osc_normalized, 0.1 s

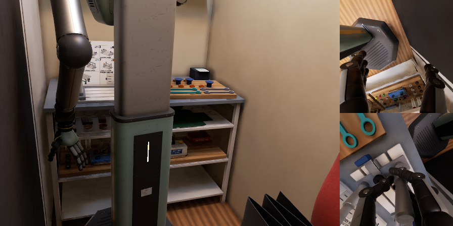R 407 -164 914, 0 -1 -100, -80 61 0, 24, tips 0 -13 143, 23 -6 140, 0 30 147, -23 -3 143. L 75 251 671, 0 2 -100, 66 75 2, 126, tips 0 76 145, 23 -74 147, 0 -74 147, -23 -74 147. Base. Camera -1014 407 1301, 81 -47 -35, -48 -87 6

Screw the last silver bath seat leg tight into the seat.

[0.002, 0.000, 0.005, 0.003, -0.003, -0.094, 0.85, 0.000, 0.000, 0.000, 0.000, 0.000, 0.000, 0.000, 0.000, 0.000, 0.000, 0.000, 0.000, 0.000, 0.000, 0.000, 0.000, 0.000, 0.000, -1.00, 0.000, 0.000, 0.000, 0.000, 0.000, 0.000, 0.000, 0.000, 0.000, 0.000, 0.000, 0.000, 0.000, 0.000, 0.000]
